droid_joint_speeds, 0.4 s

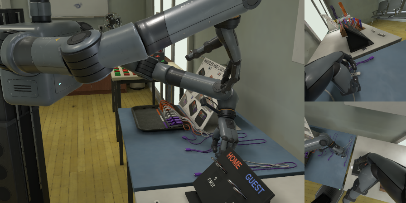R joints 80 49 -44 57 -88 107 -152, 589 -138 385, -62 24 -75, 78 15 -61, 96, tips 17 -13 122, 29 106 123, 6 107 125, -18 107 121. L joints 56 29 -50 57 96 -67 -38, 629 65 38, -30 -10 -95, -40 92 3, 8, tips 17 -29 107, 25 -64 109, 6 -44 75, -13 -40 66. Torso joints 657. Base. Camera 597 -975 558, -18 94 -30, 98 18 -1

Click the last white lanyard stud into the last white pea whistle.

[0.00, 0.00, 0.00, -0.01, 0.00, 0.00, -0.01, 0.00, 0.000, 0.000, 0.000, 0.000, 0.000, 0.000, 0.000, 0.000, 0.000, 0.000, 0.000, 0.000, 0.04, -0.14, -0.03, -0.20, -0.04, 0.05, -0.07, 0.89, 0.000, 0.000, 0.000, -0.001, -0.003, -0.003, 0.000, 0.000, 0.000, 0.000, 0.000, 0.000, 0.000, 0.000, 0.000, 0.000]
